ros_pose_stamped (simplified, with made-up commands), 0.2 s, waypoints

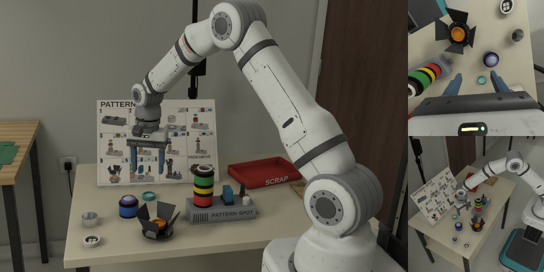R 368 -508 154, 1 -1 -100, 95 -32 1, 66. Base. Camera 478 619 666, -22 -91 -34, -97 22 4
pose: {position: {x: 0.3678, y: -0.5078, z: 0.1541}, orientation: {x: 0.811, y: 0.584, z: 0.000, w: 0.005}}
gripper: {position: 0.0665}
base: {forward: 0.0000, left: 0.0000, turn_left: 0.000}

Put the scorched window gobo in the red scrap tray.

pose: {position: {x: 0.3301, y: -0.4988, z: 0.1758}, orientation: {x: 0.927, y: 0.374, z: -0.001, w: 0.002}}
base: {forward: 0.0005, left: 0.0000, turn_left: 0.000}
